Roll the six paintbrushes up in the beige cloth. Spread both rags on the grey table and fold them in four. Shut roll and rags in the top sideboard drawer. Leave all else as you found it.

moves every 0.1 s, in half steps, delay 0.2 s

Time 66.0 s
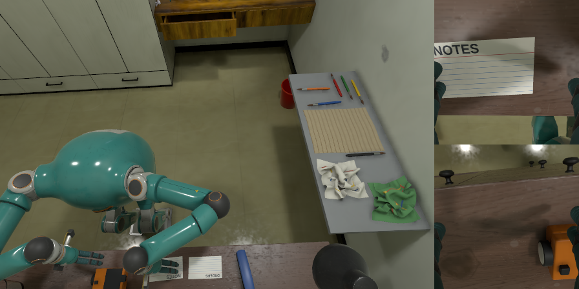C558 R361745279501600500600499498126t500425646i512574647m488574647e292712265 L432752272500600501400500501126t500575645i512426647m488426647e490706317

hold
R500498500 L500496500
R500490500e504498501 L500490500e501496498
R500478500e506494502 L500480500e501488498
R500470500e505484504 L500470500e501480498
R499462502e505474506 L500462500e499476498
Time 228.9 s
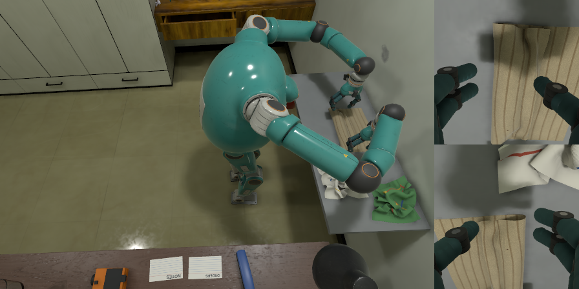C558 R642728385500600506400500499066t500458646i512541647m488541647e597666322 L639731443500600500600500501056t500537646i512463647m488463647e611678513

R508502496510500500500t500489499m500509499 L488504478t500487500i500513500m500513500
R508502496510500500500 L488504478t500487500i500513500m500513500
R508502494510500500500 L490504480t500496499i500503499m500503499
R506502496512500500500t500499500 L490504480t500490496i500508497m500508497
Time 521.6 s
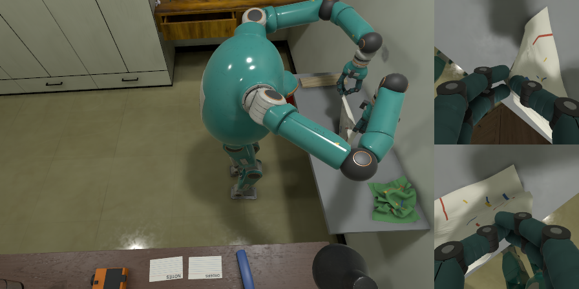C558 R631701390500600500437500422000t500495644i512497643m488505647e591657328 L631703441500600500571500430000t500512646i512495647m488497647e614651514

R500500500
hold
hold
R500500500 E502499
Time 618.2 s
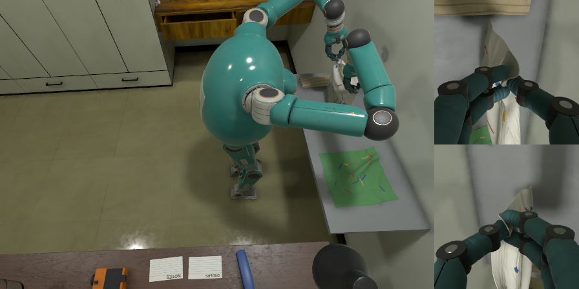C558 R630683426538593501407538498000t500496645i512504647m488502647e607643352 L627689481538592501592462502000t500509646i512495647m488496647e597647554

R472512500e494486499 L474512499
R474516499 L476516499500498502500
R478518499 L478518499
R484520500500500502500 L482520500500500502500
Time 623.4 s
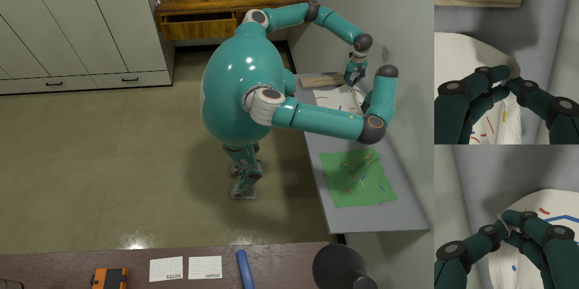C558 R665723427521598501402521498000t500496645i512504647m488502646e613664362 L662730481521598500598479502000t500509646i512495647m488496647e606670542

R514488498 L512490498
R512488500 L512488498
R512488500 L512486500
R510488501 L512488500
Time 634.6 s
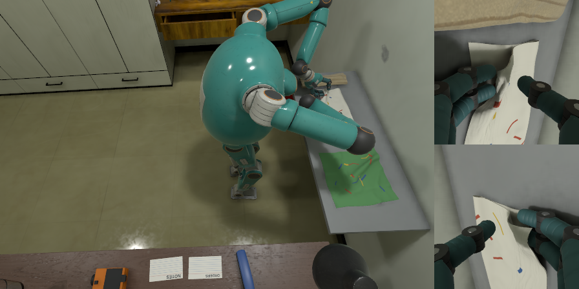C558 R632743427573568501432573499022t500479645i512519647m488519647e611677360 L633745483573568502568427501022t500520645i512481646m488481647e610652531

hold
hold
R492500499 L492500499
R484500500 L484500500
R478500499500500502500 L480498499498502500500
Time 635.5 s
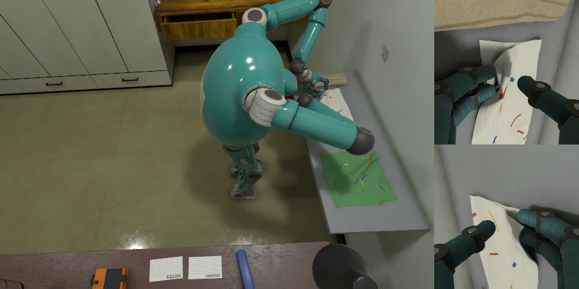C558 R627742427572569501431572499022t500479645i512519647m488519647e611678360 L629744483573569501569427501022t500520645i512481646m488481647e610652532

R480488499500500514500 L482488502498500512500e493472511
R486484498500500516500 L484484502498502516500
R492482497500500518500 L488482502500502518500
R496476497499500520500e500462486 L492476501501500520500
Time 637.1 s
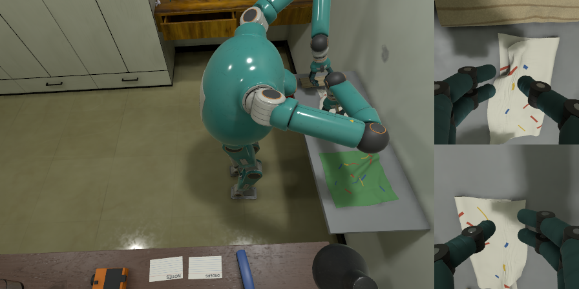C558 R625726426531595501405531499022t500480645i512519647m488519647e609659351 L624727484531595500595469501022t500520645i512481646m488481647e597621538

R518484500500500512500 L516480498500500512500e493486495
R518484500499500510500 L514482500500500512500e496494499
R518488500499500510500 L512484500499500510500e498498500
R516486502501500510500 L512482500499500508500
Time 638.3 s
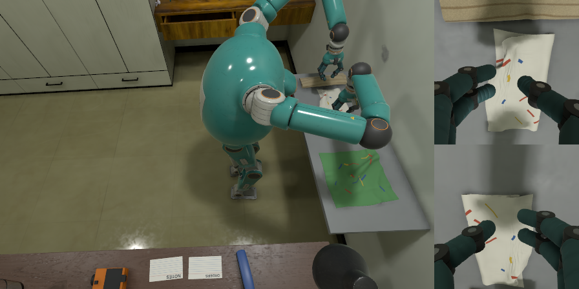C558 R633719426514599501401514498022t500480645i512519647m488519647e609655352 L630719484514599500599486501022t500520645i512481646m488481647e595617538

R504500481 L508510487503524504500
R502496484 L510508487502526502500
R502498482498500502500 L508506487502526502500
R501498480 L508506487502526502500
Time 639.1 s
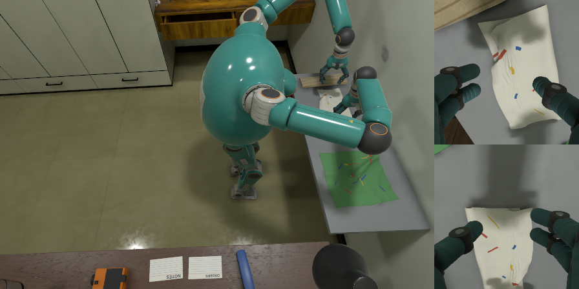C558 R634718418512599500401512498049t500466646i512533647m488533647e606654347 L633722478510600498594490466055t500537645i512465647m488464647e599623535

R503498477 L510508485502530502500
R503496477500500502500 L510508485503530504500
R503496477 L512510482501530504500
R503498477498500502500 L512510482500530502500
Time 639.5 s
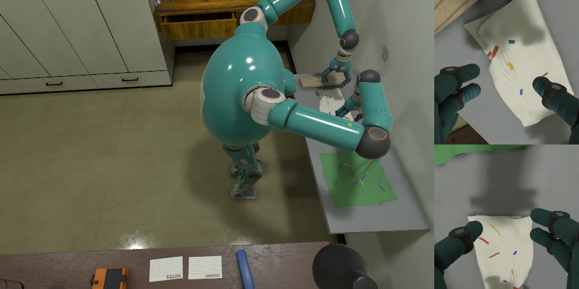C558 R635718413511599501401511498049t500466646i512533647m488533647e604653343 L636724475506600498584494446055t500537645i512465647m488464647e602626533

R503498477 L510508483502530502500e511510480
R503496477500500502500 L512508484503530504500e511510480
R503498475500500502500 L512510484503532504500
R504498473 L512514484502532502500
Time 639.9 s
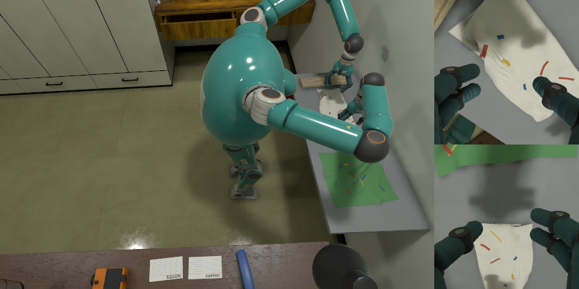C558 R635717408510600500400510498049t500466646i512533647m488533647e601653339 L638726471503600498570497428055t500537645i512465647m488464647e605630529

R506498471500500502500 L510516483500530502500
R508498467501500504500 L510518483500530500500
R507500463499500506500 L510522483502530500500
R509500460499500506500 L510524483502530500500
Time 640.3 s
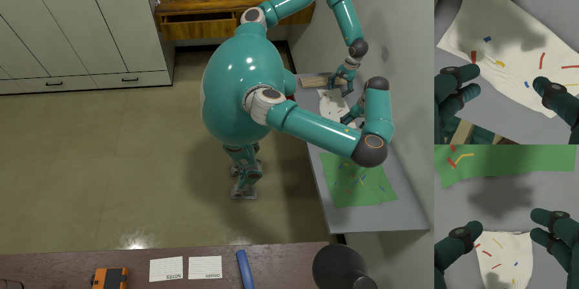C558 R636717402508600500400508498049t500466646i512533647m488533647e598652336 L640729467500600500551500414055t500537645i512465647m488464647e608634525

R509500460501500504500 L510524483500528500500
R509500460501500504500 L510524485500528498500
R507500463499500504500 L508524485500526498500
R507500465499500504500 L508524487500524500500
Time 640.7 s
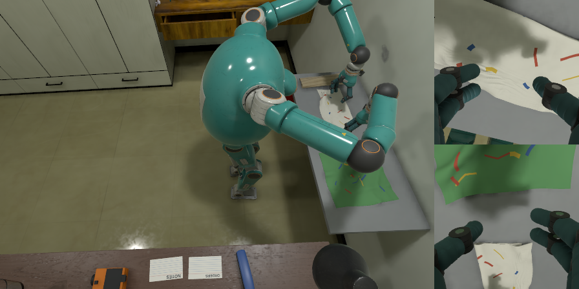C558 R638717394504600500400504498049t500466646i512533647m488533647e595652331 L642734463500600501530501405055t500537645i512465647m488464647e611640521

R508500467501500504500 L507524489500522500500
R508500467501500504500 L507528491500518500500
R508500467 L505530491500514500500
R508500469 L503532494500508500500
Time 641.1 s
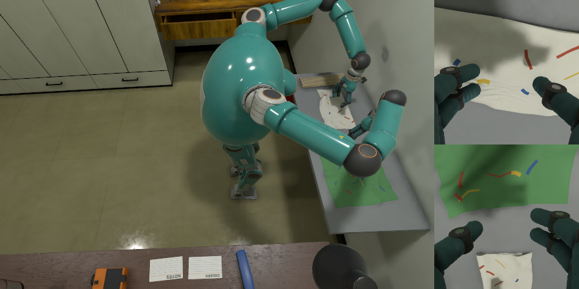C558 R640717386501600500400501498049t500466646i512533647m488533647e592652328 L644739461500600501511501401055t500537645i512465647m488464647e613645518

R506500473 L500534498500504498500
R504500483 L500522500
L500506500500500500500
L500500500
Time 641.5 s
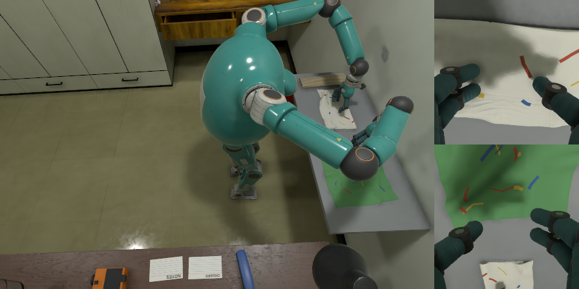C558 R641717379500600500400500498049t500466646i512533647m488533647e589652326 L645746459500600501504501400055t500537645i512465647m488464647e614650515

hold
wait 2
L500502500
L500508500
L500512500
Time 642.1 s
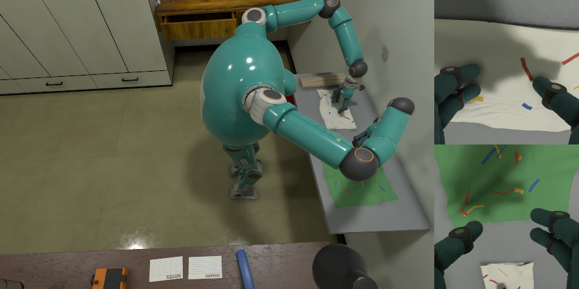C558 R641717378500600500400500498049t500466646i512533647m488533647e589652326 L645747459500600501504501400055t500537645i512465647m488464647e614650515

L500512500
L500510500
L500510502
hold
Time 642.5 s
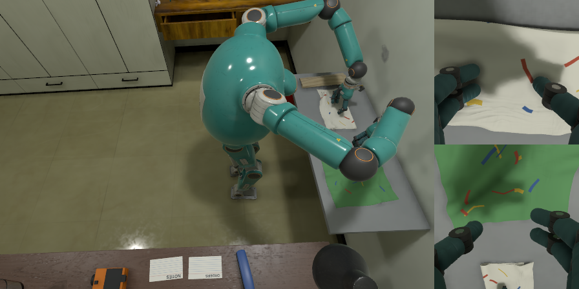C558 R641717379500600500400500498049t500466646i512533647m488533647e589652326 L645749459500600501504501400055t500537645i512464646m488464646e614651515

L500508502i500499501
Lm500499501
L500506502
Lt500501500
hold
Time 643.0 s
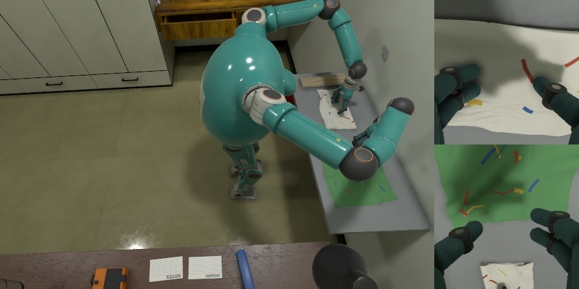C558 R641717378500600500400500498049t500466646i512533647m488533647e589652326 L645749459500600502504502400055t500537645i512465646m488464646e614651515

hold
Lt500495500i500505500m500505500
hold
Lt500495500
Lt500495500i500505500m500505500
L500506498t500495500
Lt500495500i500504500m500505500
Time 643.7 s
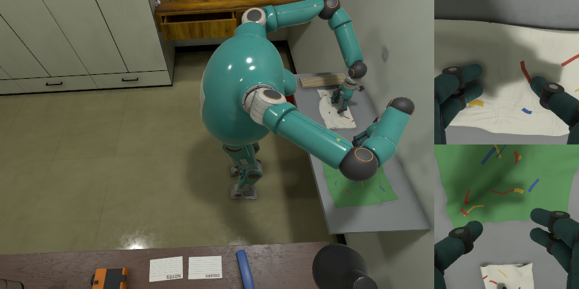C558 R641717379500600500400500498049t500466646i512533647m488533647e589652326 L645749459500600502504502400049t500533645i512467646m488467646e614651515

Lt500495500i500504500
L500508500t500495500i500504500m500505500
Lt500495500i500504500
Lt500495500i500504500m500504500
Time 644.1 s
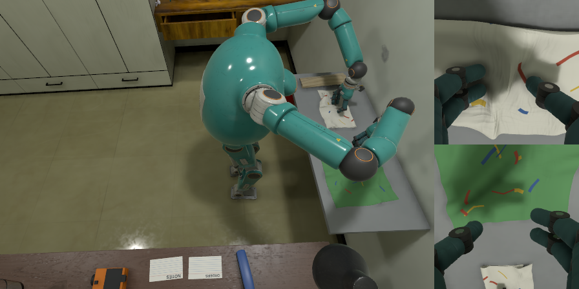C558 R641717379500600500400500498049t500466646i512533647m488533647e589652326 L645749459500600501504501400041t500528646i512471646m488471646e614651515

Lt500495500i500504500m500504500
Lt500495500i500504501m500504501
L498506502t500495500i500504501m500504501
Lt500495500i500504500m500504500
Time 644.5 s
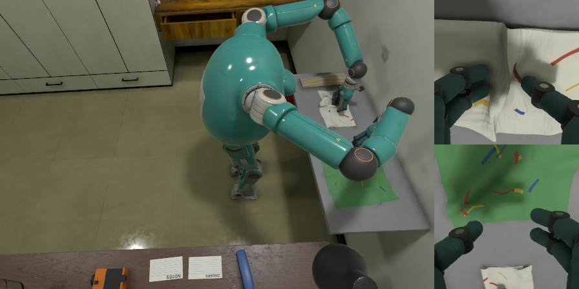C558 R641717379500600500400500498049t500466646i512533647m488533647e589652326 L645749459500600501504501400032t500523646i512475646m488474646e614651515

L498508500t500495500i500505500m500505500
Lt500495500i500505500m500505500
Lt500495500m500505500
Lt500495500i500504500m500505500
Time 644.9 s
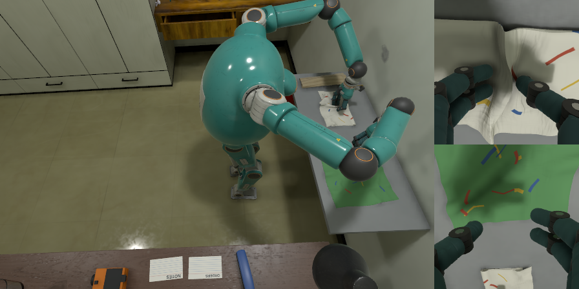C558 R641717379500600500400500498049t500466646i512533647m488533647e589652326 L645749459500600501504501400022t500518646i512479646m488478646e614651515

Lt500495500i500504500m500505500
Lt500495500i500504500m500505500
Lt500495500i500504500m500505500
Lt500495500i500504500m500505500
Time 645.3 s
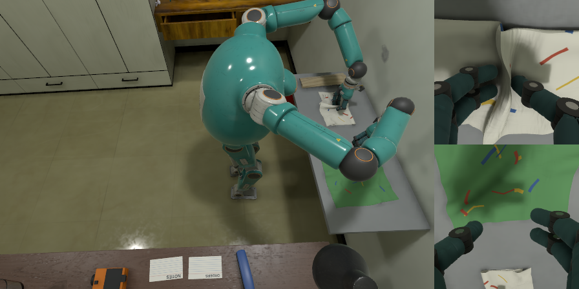C558 R641717379500600500400500498049t500466646i512533647m488533647e589652326 L645749459500600501504501400012t500512645i512483646m488484646e614651515

Lt500495500i500504500m500504500
Lt500495500i500504500m500505500
L500510502t500500499i500505500m500505500
L500510502t500501500m500506500
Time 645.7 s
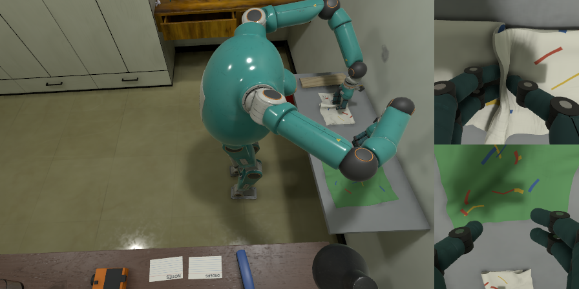C558 R641717379500600500400500498049t500466646i512533647m488533647e589652326 L645749459500600501504501400003t500507646i512487646m488488647e614651515

L498508502t500500499i500506499m500501499
Li500506500
hold
Lt500495498i500504499m500505499
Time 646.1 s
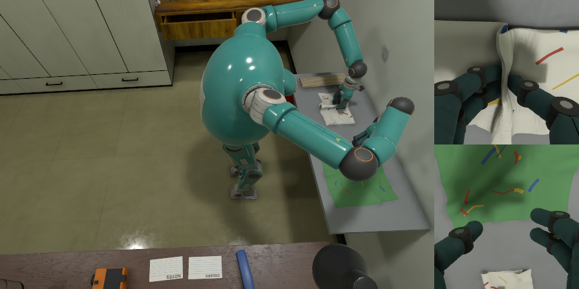C558 R641717379500600500400500498049t500466646i512533647m488533647e589652326 L645749459500600501504501400002t500509646i512489647m488490647e614651515

Lt500487494i500509496m500511496
Lt500480489i500514492m500517493
Lt500478488i500516492m500517492
hold
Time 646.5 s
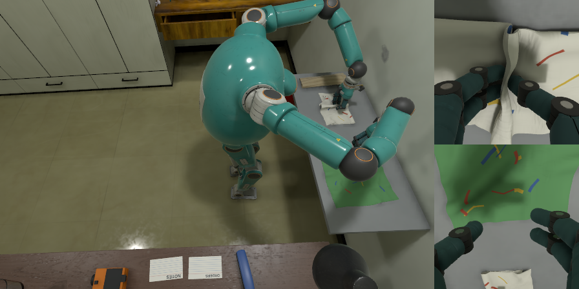C558 R641717379500600500400500498049t500466646i512533647m488533647e589652326 L645749459501600501504501400001t500509646i512491647m488490647e614651515

hold
L500508500
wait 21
L500496500
L498488500
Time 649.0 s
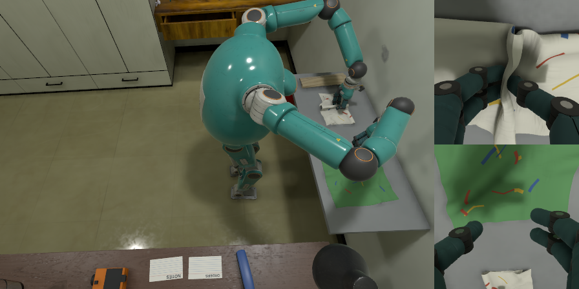C558 R641717379500600500400500498049t500466646i512533647m488533647e589652326 L645749459500600501504501400000t500508645i512491646m488491646e614651515

L500482500
L500478500
L498476500498500500500
L498474500
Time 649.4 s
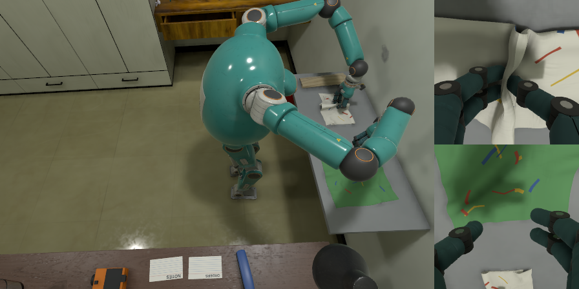C558 R642716379500600500400500498049t500466646i512533647m488533647e589652326 L645746459500600501504501400000t500508645i512491646m488491646e614650516

L500474500
L500474500
L498474500
L498472500
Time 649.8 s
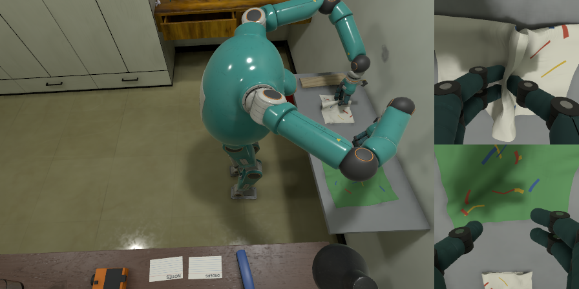C558 R641716379500600500400500498049t500466646i512533647m488533647e589652326 L645740459500600500504500400000t500508645i512491646m488491646e613647517

L500472498
L500472498
L498470498
L498470500
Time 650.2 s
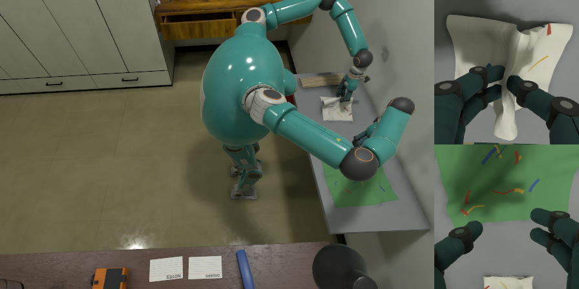C558 R641717379500600500400500498049t500466646i512533647m488533647e589652326 L644734459500600500504500400000t500508645i512491646m488491646e612643518

L498470500
L498470498
L499470496498502502500
L499472494
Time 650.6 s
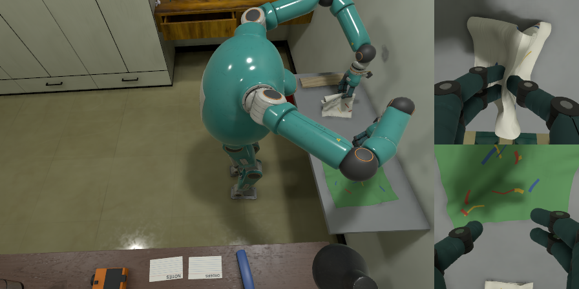C558 R641717379500600500400500498049t500466646i512533647m488533647e589652326 L644727459500600500504500400000t500508645i512491646m488491646e611639519

L497474490498500500500
L496476486496500499500
L496478482494500499500
L495480480494500501500
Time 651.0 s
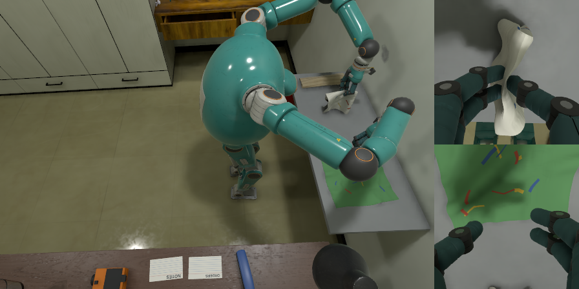C558 R641717379500600500400500498049t500466646i512533647m488533647e589652326 L644721457500600499503499400000t500508645i512491646m488491646e610636520

L495484476494500501500e499488490
L495488474494500501500
L493492475494500501500
L493494475
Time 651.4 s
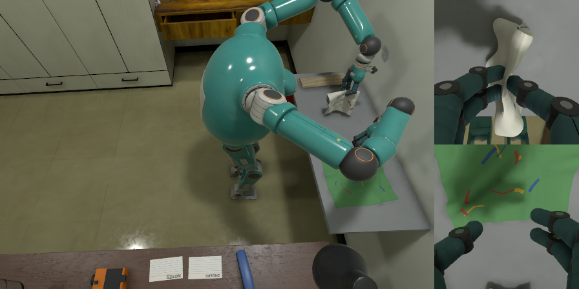C558 R641717379500600500400500498049t500466646i512533647m488533647e589652326 L643717452500600494503494400000t500508645i512491646m488491646e610634519

L495496474496500499500
L495498474496500499500
L495500474496500501500
L495500474496500501500
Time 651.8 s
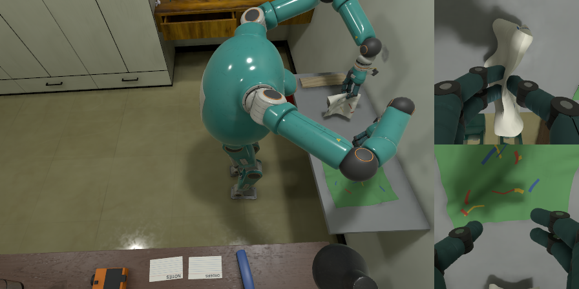C558 R641717379500600500400500498049t500466646i512533647m488533647e589652326 L641716447500600491504491401000t500508645i512491646m488491646e610634517

L495500476496500501500
L495500476496500501500
L495500478496500501500
L495500480
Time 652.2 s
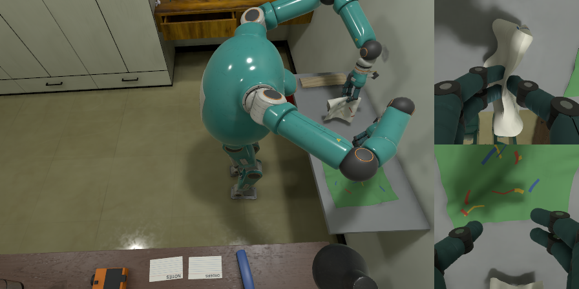C558 R641717379500600500400500498049t500466646i512533647m488533647e589652326 L640716441500599488504488401000t500508645i512491646m488491646e611635514

L496502488498500500500
hold
hold
hold
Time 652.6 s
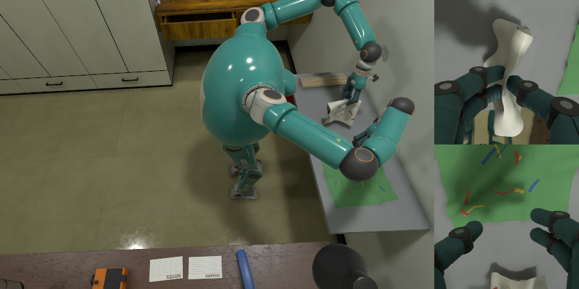C558 R641717378500600500400500498049t500466646i512533647m488533647e589652326 L639716438500599486504486401000t500508645i512491646m488491646e611635512

L500500500
hold
hold
hold
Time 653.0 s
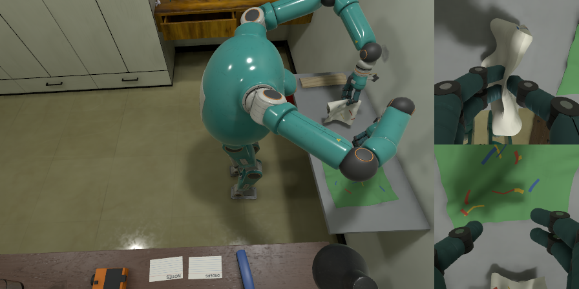C558 R641717379500600500400500498049t500466646i512533647m488533647e589652326 L639716438500599486504486401000t500508645i512491646m488491646e611635512

hold
hold
hold
hold
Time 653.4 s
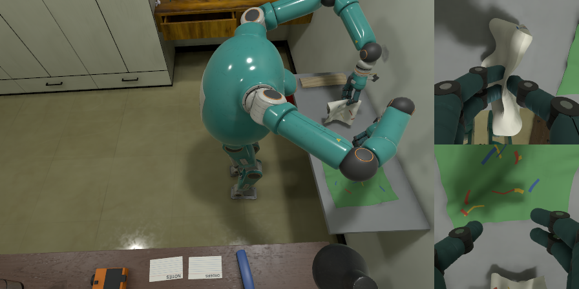C558 R641717379500600500400500498049t500466646i512533647m488533647e589652326 L639716438500599486504486401000t500508645i512491646m488491646e611635512

hold
hold
hold
hold
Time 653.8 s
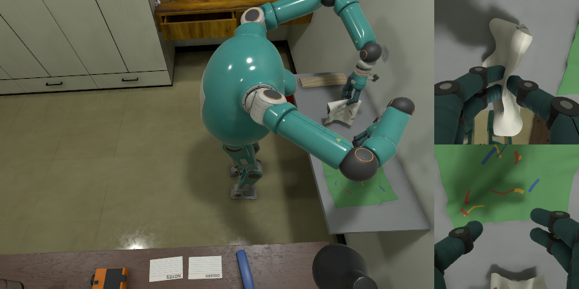C558 R641717379500600500400500498049t500466646i512533647m488533647e589652326 L639716438500599486504486401000t500508645i512491646m488491646e611635512

hold
hold
hold
hold
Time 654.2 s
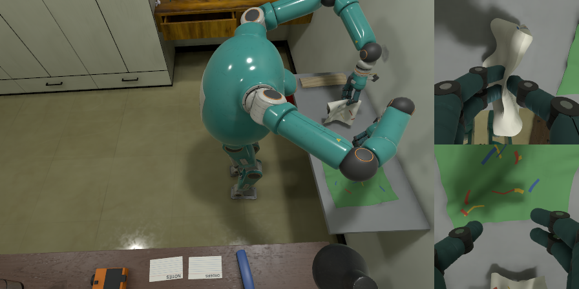C558 R641717379500600500400500498049t500466646i512533647m488533647e589652326 L639716438500599486504486401000t500508645i512491646m488491646e611635512

hold
hold
hold
L500506502498500498500
